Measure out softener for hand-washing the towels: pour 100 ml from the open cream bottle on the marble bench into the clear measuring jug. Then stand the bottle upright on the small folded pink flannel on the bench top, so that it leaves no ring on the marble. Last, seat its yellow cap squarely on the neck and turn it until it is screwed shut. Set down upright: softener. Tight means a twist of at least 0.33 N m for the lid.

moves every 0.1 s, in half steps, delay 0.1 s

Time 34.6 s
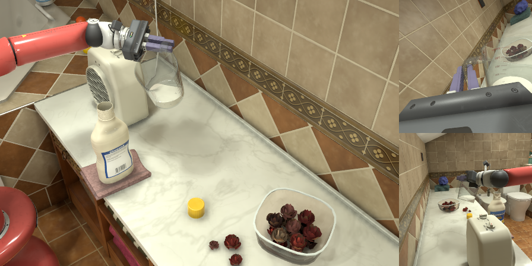C541 R478654525597507475475547415010e352654486

R430482502530514493500
R434476489531510489500
R439476480531506489500
R444474473532502487500
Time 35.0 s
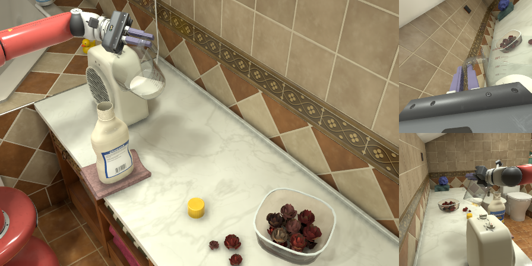C541 R464650525594507468471565430010e344652483

R448472466532502487500
R461474466527500488500
R473478468524500491500
R483482469521500492500
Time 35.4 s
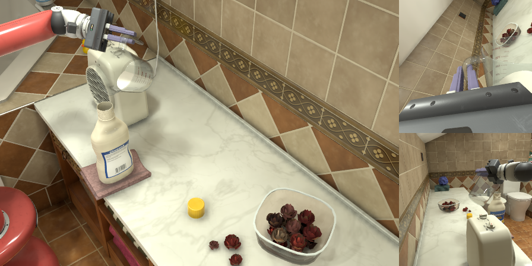C541 R454646519595506469477581445010e336649475

R487484470517500493500
R490486473515500494500
R492488479512500496500
R495490484509502497500
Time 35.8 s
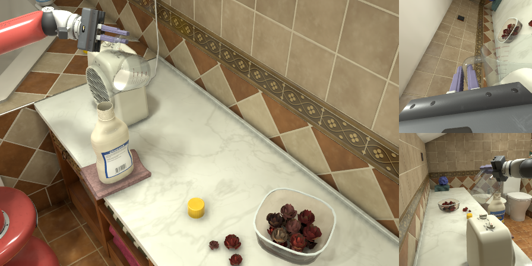C541 R451643514595505470481588456010e332649472

R497492489508502496500
hold
hold
R499498497
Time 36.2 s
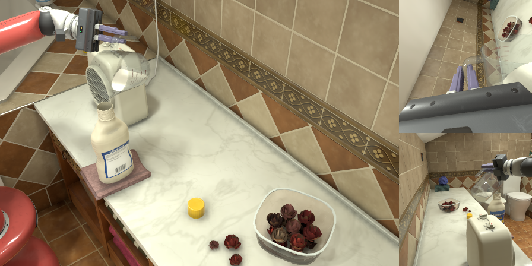C541 R451642513595505469483590460010e332649471

hold
hold
hold
R499496496
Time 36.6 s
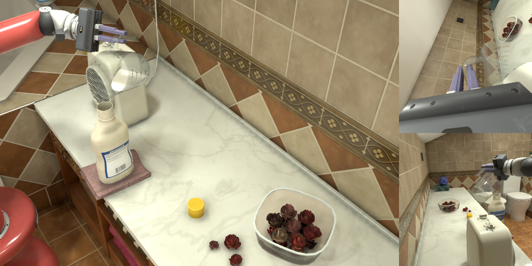C541 R451642513595505469483590460010e332649471

hold
hold
hold
hold
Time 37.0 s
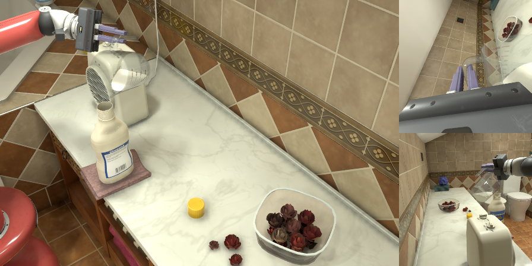C541 R451642512595505469483590460010e332649471

hold
hold
hold
hold
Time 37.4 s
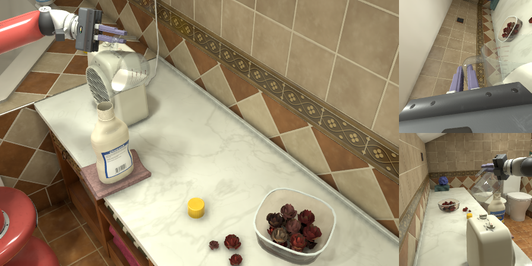C541 R451642512595504469483590460010e332649471

R496498494503498499500
R492496491507498498500
R492494487509500497500
R493492483510500495500
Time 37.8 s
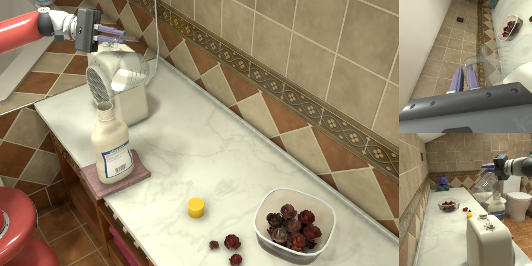C541 R450641512595505470484591462010e330649470

R494492481510500495500
R492492480512500496500
R493494483512500496500
R494494485509500497500
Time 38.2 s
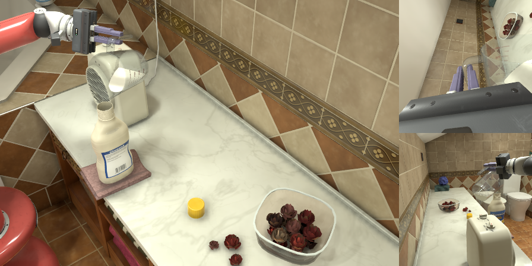C541 R448640508595503470487595470010e328648467

R497494489505502497500
R499494491
R497496495503500499500
hold
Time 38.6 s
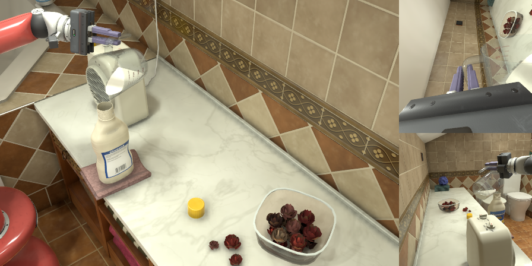C541 R448640507595503470488595473010e327648467

R499498497
hold
hold
hold
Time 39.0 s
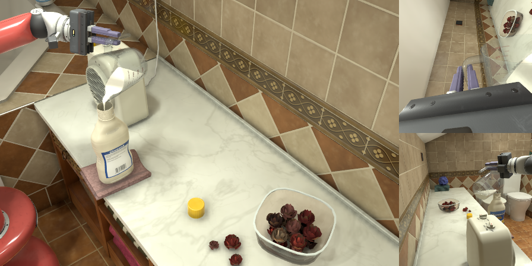C541 R448640507595503470488596473010e327648467

hold
hold
hold
hold
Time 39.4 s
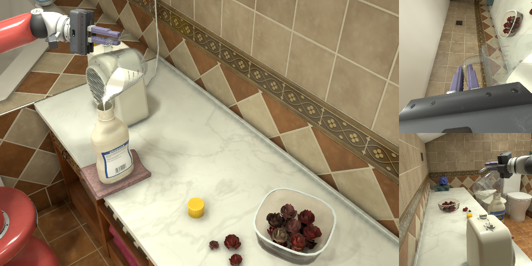C541 R448640507595503470488596473010e327648467

hold
hold
hold
hold
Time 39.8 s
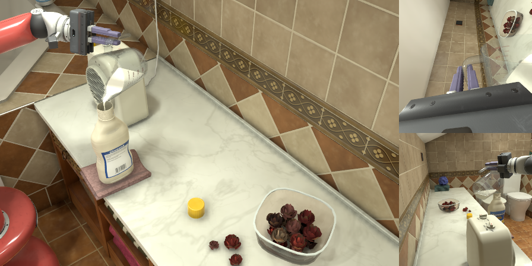C541 R448640507595503470488596473010e327648467

hold
hold
hold
hold
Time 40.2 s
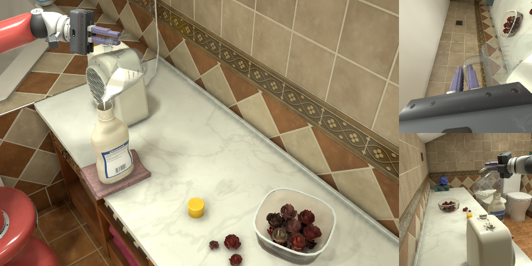C541 R448640507595503470488596473010e327648467

hold
hold
hold
hold
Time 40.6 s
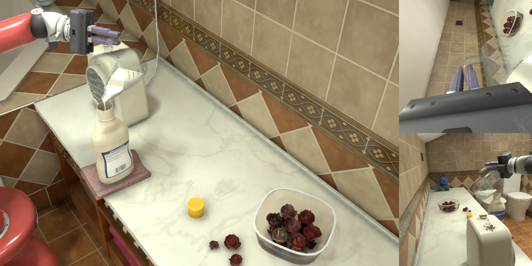C541 R448640507595503470488596473010e327648467

hold
hold
hold
hold
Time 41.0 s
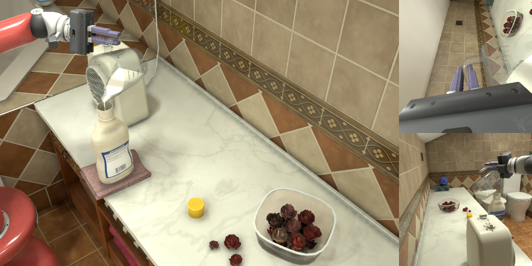C541 R448640507595503470488596473010e327648467

hold
hold
hold
hold
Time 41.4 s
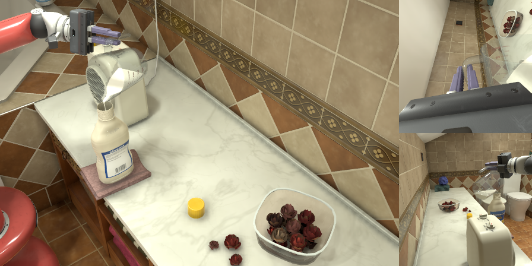C541 R448640507595503470488596473010e327648467

hold
hold
hold
hold
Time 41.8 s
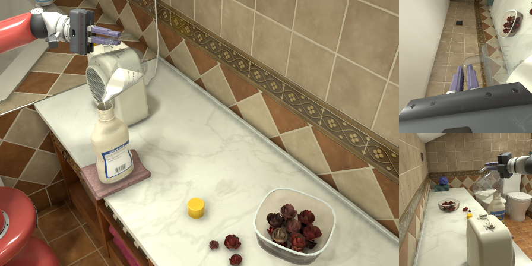C541 R448640507595503470488596473010e327648467

hold
hold
hold
hold
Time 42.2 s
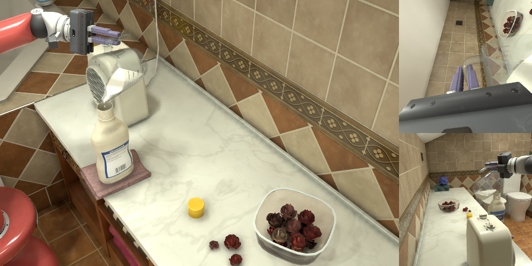C541 R448640507595503470488596473010e327648467

hold
hold
hold
hold
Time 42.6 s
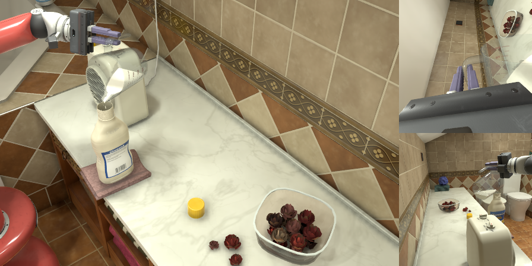C541 R448640507595503470488596473010e327648467

hold
hold
hold
hold
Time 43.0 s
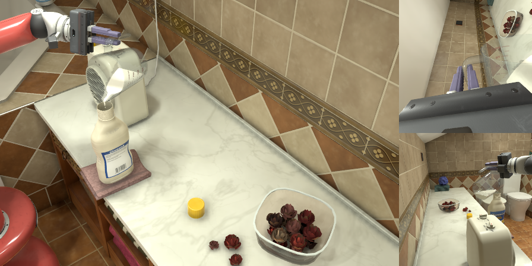C541 R448640507595503470488596473010e327648467

hold
hold
hold
hold
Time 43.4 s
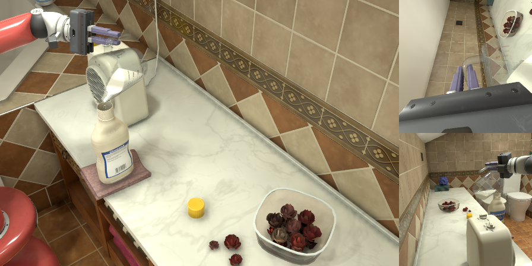C541 R448640507595503470488596473010e327648467

hold
hold
hold
hold
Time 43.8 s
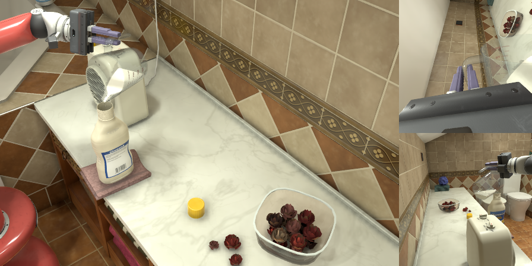C541 R448640507595503470488596473010e327648467

hold
hold
hold
hold
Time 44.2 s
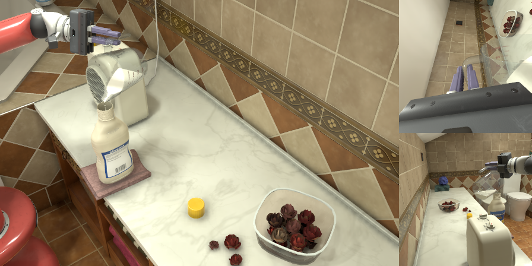C541 R448640507595503470488596473010e327648467

hold
hold
hold
hold
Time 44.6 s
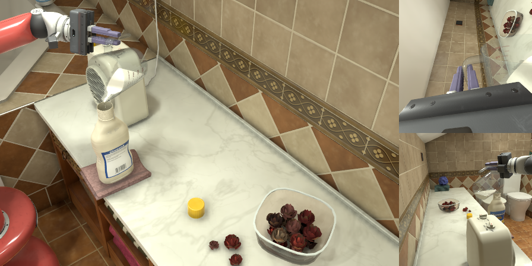C541 R448640507595503470488596473010e327648467

hold
hold
hold
hold
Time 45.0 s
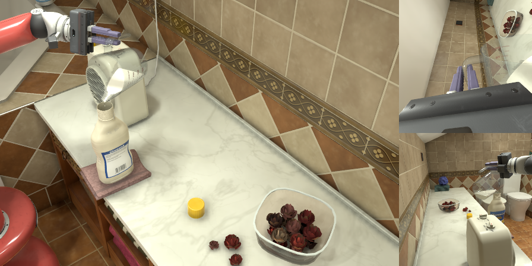C541 R448640507595503470488596473010e327648467

hold
hold
hold
hold
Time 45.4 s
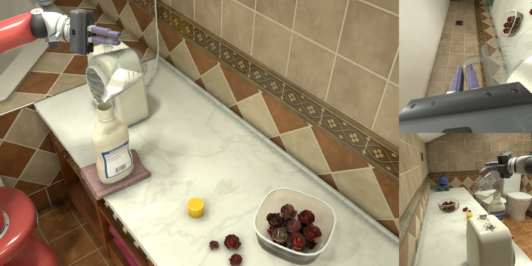C541 R448640507595503470488596473010e327648467

hold
hold
hold
hold
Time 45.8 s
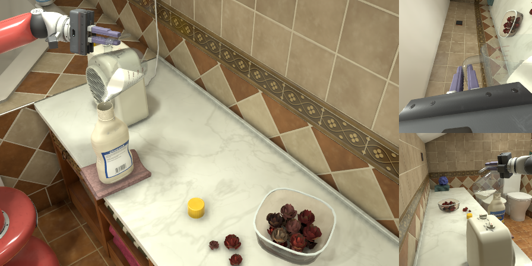C541 R448640507595503470488596473010e327648467

hold
hold
hold
hold
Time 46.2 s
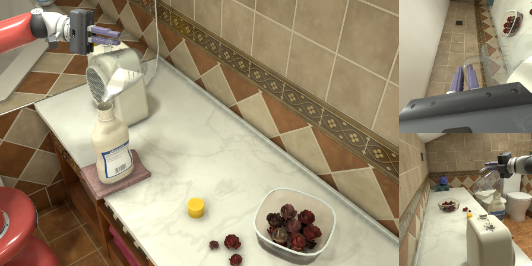C541 R448640507595503470488596473010e327648467

hold
hold
hold
hold
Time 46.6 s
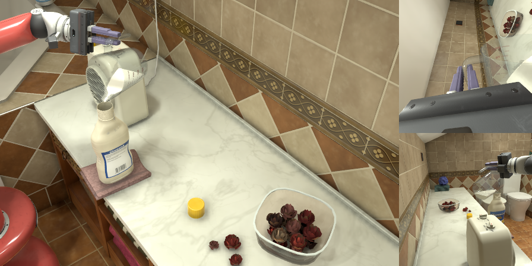C541 R448640507595503470488596473010e327648467

hold
hold
R501498498
R503500503496500501500
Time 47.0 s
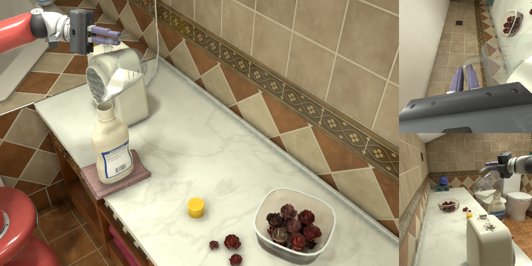C541 R448640507595503470488596473010e327648467

R505504510491500503500
R507506517488500504500
R508506521485500506500
R506504519485500506500
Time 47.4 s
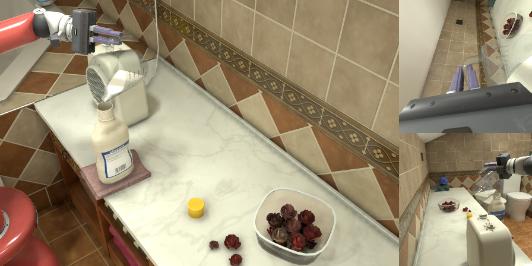C541 R449641510595504470486593466010e330649469

R506504515491500503500
R504502506495500503500
R502500501
R501498498498500499500
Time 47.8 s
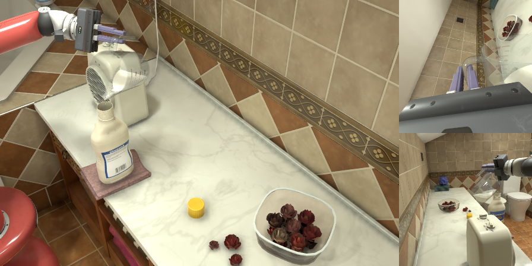C541 R450642513595505469483590460010e332649471

hold
hold
hold
hold
